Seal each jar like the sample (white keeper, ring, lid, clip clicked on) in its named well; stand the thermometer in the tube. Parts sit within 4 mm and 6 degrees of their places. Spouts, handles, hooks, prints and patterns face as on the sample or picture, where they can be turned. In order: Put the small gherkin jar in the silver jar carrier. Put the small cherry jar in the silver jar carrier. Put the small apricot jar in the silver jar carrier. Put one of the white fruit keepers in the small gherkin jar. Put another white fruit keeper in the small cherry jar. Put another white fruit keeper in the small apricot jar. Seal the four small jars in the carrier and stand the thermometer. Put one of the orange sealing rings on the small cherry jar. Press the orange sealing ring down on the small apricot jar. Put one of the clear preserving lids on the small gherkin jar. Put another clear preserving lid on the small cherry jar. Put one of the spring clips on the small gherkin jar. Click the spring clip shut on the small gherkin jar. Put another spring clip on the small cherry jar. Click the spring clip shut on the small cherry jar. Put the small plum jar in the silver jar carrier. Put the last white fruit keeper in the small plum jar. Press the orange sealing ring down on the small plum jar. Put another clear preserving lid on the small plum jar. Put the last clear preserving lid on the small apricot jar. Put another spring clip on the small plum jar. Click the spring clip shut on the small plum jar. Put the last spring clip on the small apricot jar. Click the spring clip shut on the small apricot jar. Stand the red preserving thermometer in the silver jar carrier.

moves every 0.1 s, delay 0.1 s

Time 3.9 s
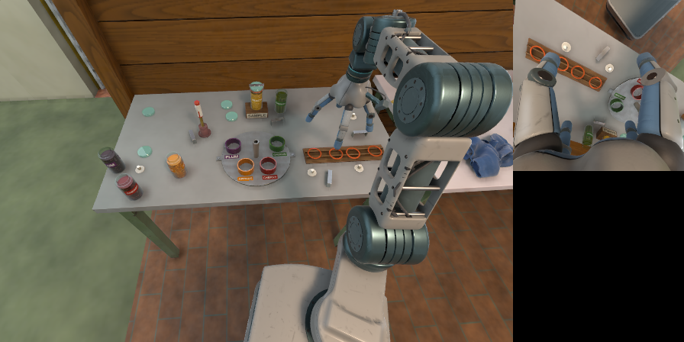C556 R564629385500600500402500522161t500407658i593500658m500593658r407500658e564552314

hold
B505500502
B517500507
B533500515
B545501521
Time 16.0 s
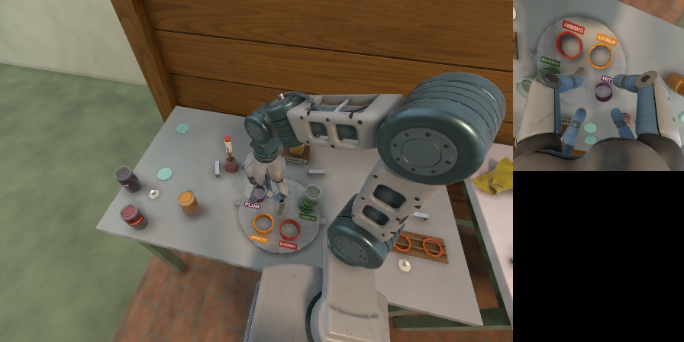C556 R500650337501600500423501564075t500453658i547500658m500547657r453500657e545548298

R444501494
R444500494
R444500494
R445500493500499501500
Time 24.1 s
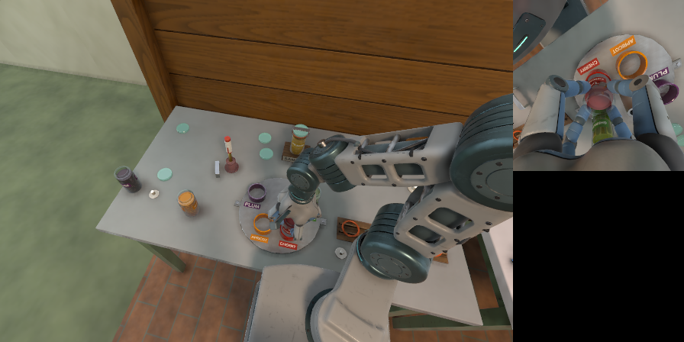C556 R527664318500600500496500600049t500468657i534500657m500536657r466500657e568548288

R500501500t500511496i483500493m498483494r516500494
Rt500504499i494500498m499494498r506500498
Rt500499500i501500500m500501500r499500500
Rt500497500i503500500m500503500r497500500
Rt500495500i505500500m500505500r495500500
Rt500486500i513500500m500513500r487500500
Ri511500500m500511500r489500500
Ri507500500m500505500r493500500
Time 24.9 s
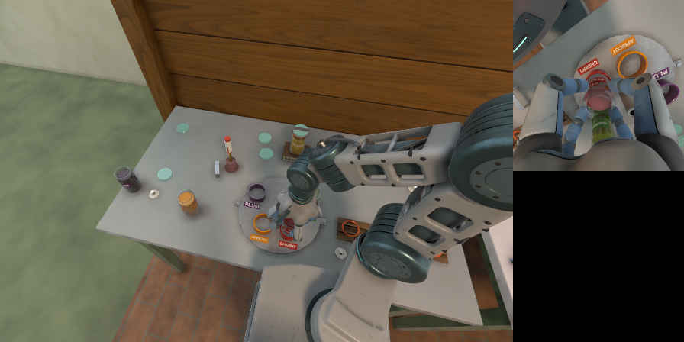C556 R527664318500600500496500600068t500458657i543500657m500545657r457500657e567548288

hold
hold
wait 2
R500498500
R499488500
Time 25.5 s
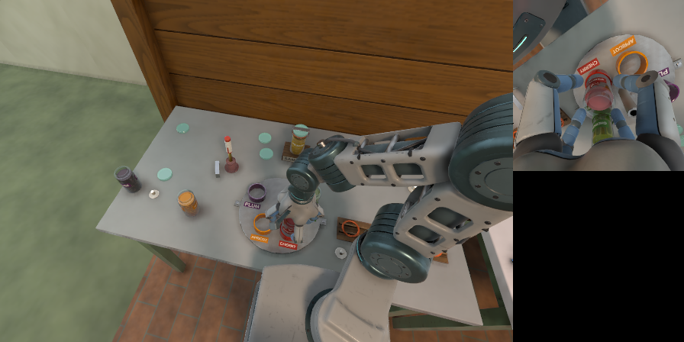C556 R527664318500600500496500600076t500453657i547500657m500547657r453500657e567548288

R495477501500499500500
R482470504500497500500
R467470508500495500500
R454478511500494500500
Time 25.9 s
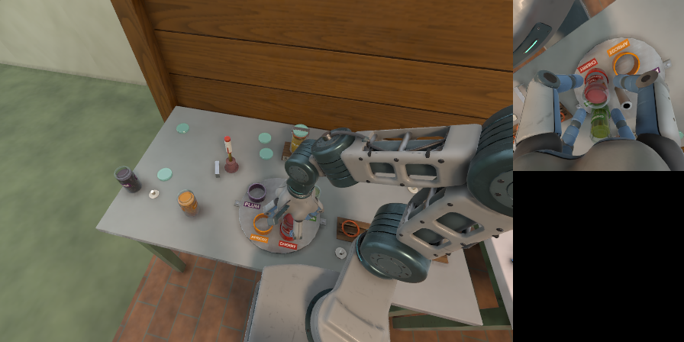C556 R522655319500600500493500600076t500453657i547500657m500547657r453500657e569548287

R447488513500494500500
R444496513500494500500e457505525
R444500514500493500500e456509523
R445501513500493501500
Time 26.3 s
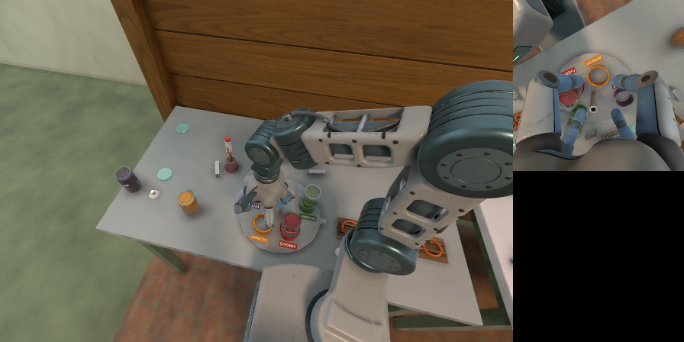C556 R503650324500600500486500599076t500453657i547500657m500547657r453500657e558548293

R444501513500494501500
R443502513501494501500
R445501513501493501500
R445501513501493501500
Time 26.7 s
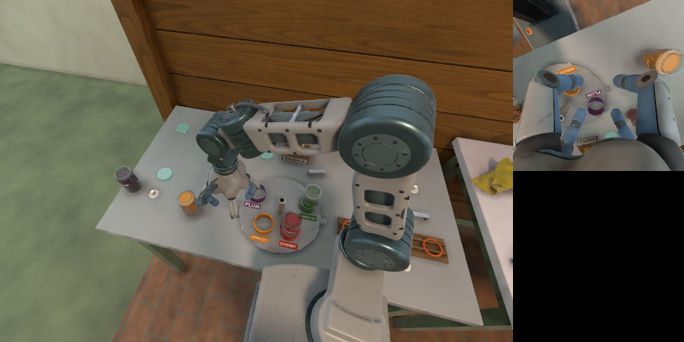C556 R476650330500600500475500597076t500453657i547500657m500547657r453500657e532554304

R445502514500494500500
R445504513500494500500
R449506512501494501500
R460509509501495501500
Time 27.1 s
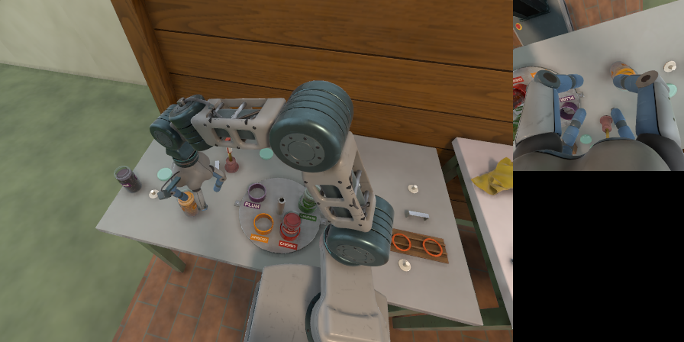C556 R456651335501600499467501594076t500453657i547500657m500547657r453500657e517559308

R473510507501497501500
R487507504
R496503501
hold
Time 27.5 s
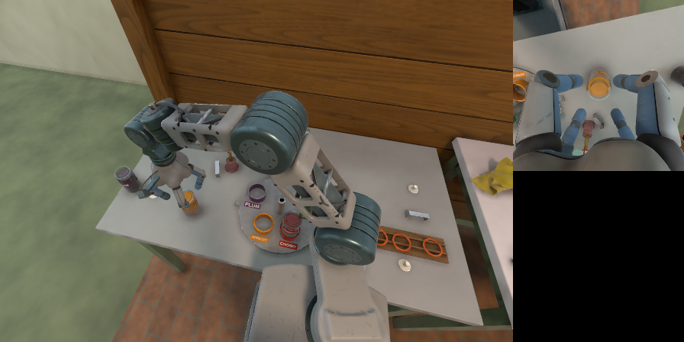C556 R443655338500600500462500593076t500453657i547500657m500547657r453500657e505565311

hold
R501506500t500504500i495500500m500495500r504500500
R501513500
R501519500i495500500m500495500r504500500
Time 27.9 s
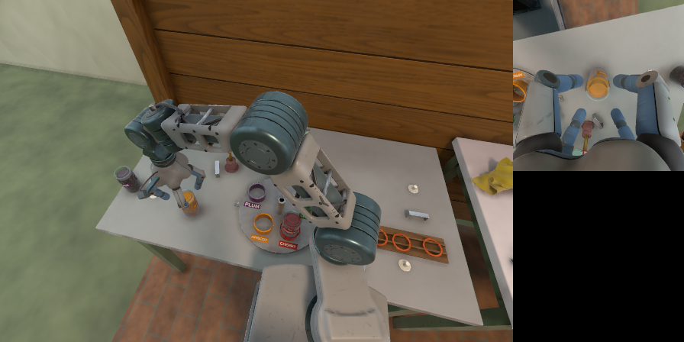C556 R443656338500600500462500593072t500454657i545500657m500545657r455500657e505566311

R501521500t500504500i495500500m500495500r504500500
R501520500i495500500m500495500r504500500
R500516500t500504500i495500500m500495500r504500500
R500509500t500503500i495500500m500496500r504500500
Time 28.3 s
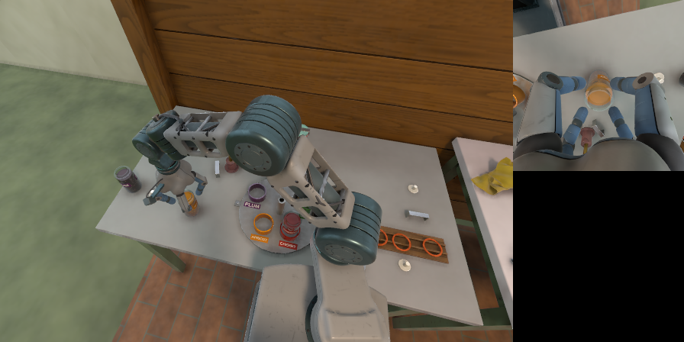C556 R443665338500600500463500593061t500459657i539500657m500539657r459500657e502568312

Rt500504500i496500500m500496500r504500500
Ri496500500m500496500r504500500
Rt500503500i501500500m500496500r504500500
Rt500503501i501500500m500501500r504500500
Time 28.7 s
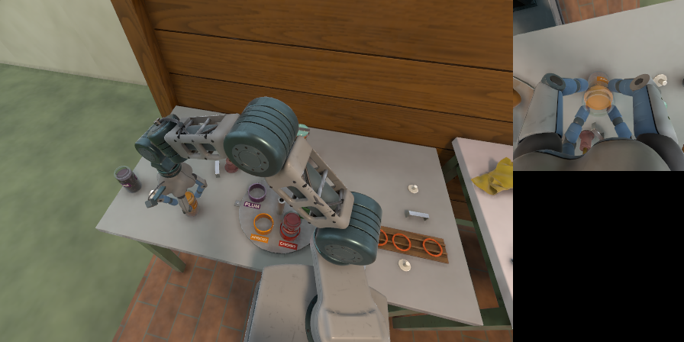C556 R443666338500600500463500593053t500464657i536500658m500535658r465500657e502569312

R501499500t500503501m500501500r499500500
R505493499t500501500i495500499m500495499r503500499
R511486497500499500500t500506497i486500496m500484495r512500496
R521484495500492500500t500511495i478500492m500477492r520500493e523490495
R528485493500486500500t500514494i477500490m500477490r522500491
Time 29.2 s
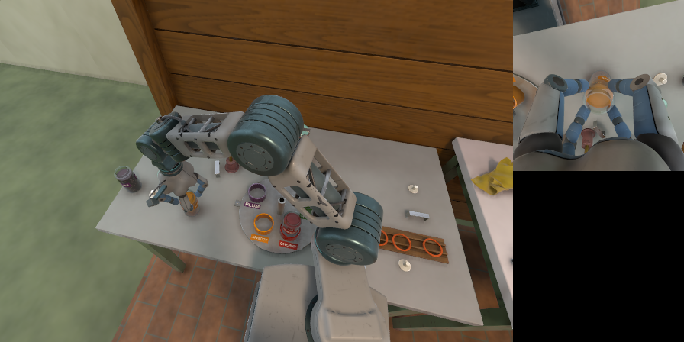C556 R445664337500600500462500593050t500465657i535500658m500534658r466500657e505567311

R533487492500483500500t500513495
R533488492499482500500
R533490492499482500500
R533491492500482500500
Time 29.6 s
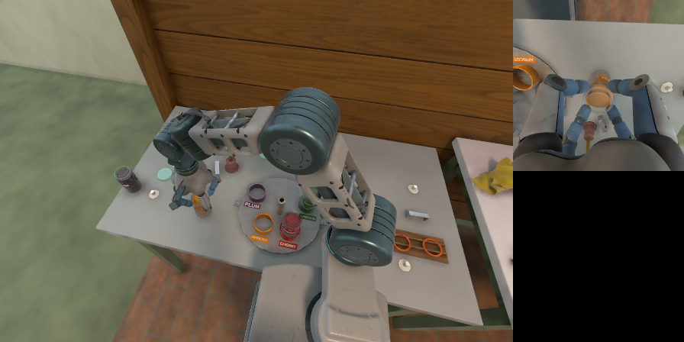C556 R460658334499600500439500579048t500466656i534500657m500533657r467500657e521560308

R533491492500482499500
R533492492500483499500
R534492492499483499500
R534492492499482500500
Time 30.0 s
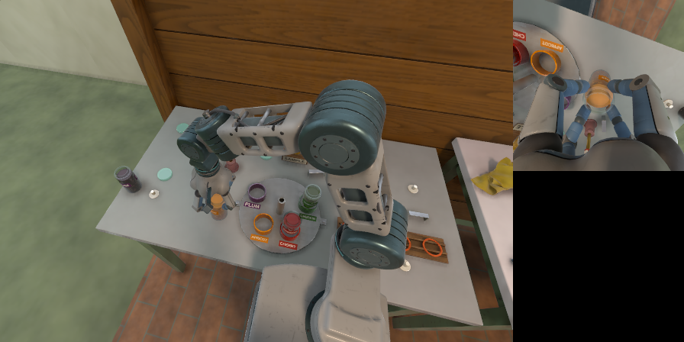C556 R474655331500600500420499561048t500466656i534500657m500533657r467500657e534555303

R534492492500482500500
R534493491500482499500
R533493491500483499500
R533494492500483500500
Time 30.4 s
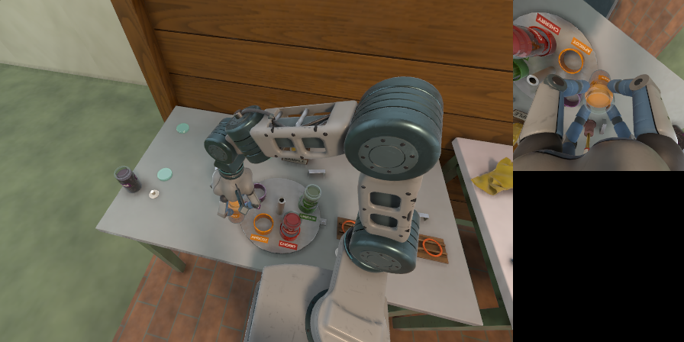C556 R488652327500600500407500537048t500466656i534500657m500533657r467500657e546551298

R534497492500482500500
R533500492499483499500t500512496i478499491r521499491
R526506494499486499500i478499491r521499491
R518510496500490499500i478499491r521499491
